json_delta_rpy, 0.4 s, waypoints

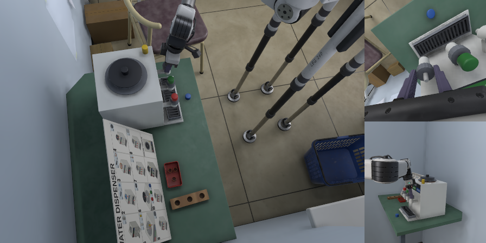R 697 -11 175, 20 -4 -98, 35 94 3, 36. Base. Camera 861 561 1121, -15 -32 -94, -95 30 5

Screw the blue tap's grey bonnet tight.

{"arm": {"position": {"x": 0.3, "y": 1.1, "z": -0.7}, "rotation": {"roll": 10.2, "pitch": 3.1, "yaw": -49.2}, "grip": 0.47}, "base": {"forward": 0.1, "left": 0.0, "turn_left": 0.0}}
